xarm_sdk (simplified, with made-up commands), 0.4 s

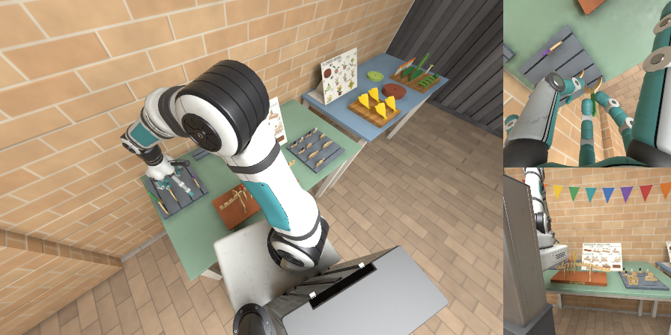R 480 301 269, 2 -2 -100, -23 97 -2, 23, tips 0 -20 147, 113 -36 129, 12 16 147, -11 15 147, -113 -37 129. Base. Camera 7 159 913, 51 -23 -83, -41 -91 0
arm.set_servo_cartesian([480.5, 301.0, 269.1, -178.6, 1.0, -166.7])
arm.set_gripper_position(124)
arm.move_thumb(0.0, -19.8, 146.8)
arm.move_index(112.6, -36.4, 129.4)
arm.move_middle(11.7, 15.8, 146.7)
arm.move_ring(-11.3, 15.5, 146.7)
arm.move_little(-113.1, -36.8, 128.9)
base.move(0.0, 0.0, 0.0)

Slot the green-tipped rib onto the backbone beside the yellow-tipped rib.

arm.set_servo_cartesian([507.5, 401.7, 238.4, -180.0, 0.3, -167.1])
arm.set_gripper_position(125)
arm.move_thumb(0.0, -19.6, 146.7)
arm.move_index(112.1, -36.3, 129.7)
arm.move_middle(11.7, 15.4, 147.1)
arm.move_ring(-11.4, 15.8, 146.8)
arm.move_little(-113.9, -36.8, 128.1)
base.move(0.1, 0.0, 0.0)
